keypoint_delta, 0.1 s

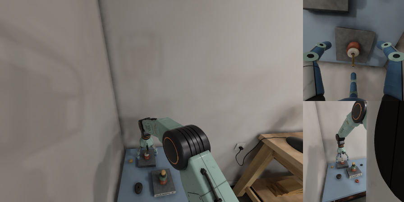R -36 649 493, 0 100 2, -95 -1 32, 123, tips 0 -68 147, 61 35 147, -61 35 147. Base. Camera 1535, 0 44 90, 100 0 0

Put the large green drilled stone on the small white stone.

R502462498486499504514499495t500504499i491495499m509495499
